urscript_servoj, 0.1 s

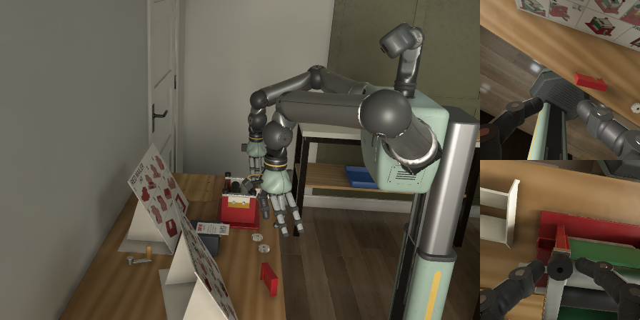R joints 105 65 -119 103 -74 3 24, 480 -406 147, -1 0 -100, -23 97 0, 30, tips 0 -25 145, 23 100 131, 0 23 147, -23 96 135. L joints 138 53 -130 123 -76 24 -88, 440 297 308, -1 0 -100, 50 -87 0, 34, tips 0 27 145, 23 -103 129, 0 -25 147, -23 -103 129. Torso joints 812. Base. Camera 520 1474 909, 1 -94 -35, -100 -3 6
servoj([1.8327, 1.1312, -2.0766, 1.8062, -1.2864, 0.0479, 0.4218]) # right
rq_move(194) # right
set_thumb([0.000, -0.025, 0.145]) # right
set_index([0.023, 0.100, 0.131]) # right
set_middle([0.000, 0.023, 0.147]) # right
set_ring([-0.023, 0.096, 0.135]) # right
servoj([2.4137, 0.9279, -2.2742, 2.1404, -1.3300, 0.4107, -1.5340]) # left
rq_move(187) # left
set_thumb([0.000, 0.027, 0.145]) # left
set_index([0.023, -0.103, 0.129]) # left
set_middle([0.000, -0.025, 0.147]) # left
set_ring([-0.023, -0.103, 0.129]) # left
set_torso([0.812])
set_base([0.000, 0.000, 0.0000])

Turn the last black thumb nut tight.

servoj([1.8306, 1.1394, -2.0718, 1.8132, -1.2825, 0.0421, 0.4518]) # right
rq_move(208) # right
set_thumb([0.000, -0.020, 0.145]) # right
set_index([0.023, 0.102, 0.129]) # right
set_middle([0.000, 0.018, 0.147]) # right
set_ring([-0.023, 0.103, 0.129]) # right
rq_move(188) # left
set_thumb([0.000, 0.026, 0.145]) # left
set_base([0.000, 0.000, 0.0001])
